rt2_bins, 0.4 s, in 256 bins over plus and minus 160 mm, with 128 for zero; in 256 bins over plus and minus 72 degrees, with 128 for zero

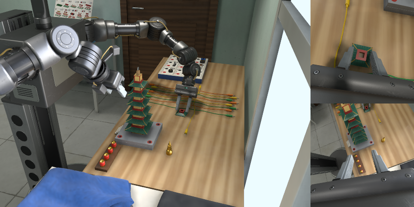R 445 -197 330, 10 62 -78, 99 -15 0, 46. L 591 249 28, -6 -63 -78, -100 9 0, 42. Base. Camera 803 -933 762, -25 82 -51, 96 29 1

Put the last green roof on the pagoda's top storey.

0 128 128 128 128 128 128 149 128 128 127 129 128 128 250 128 128 128
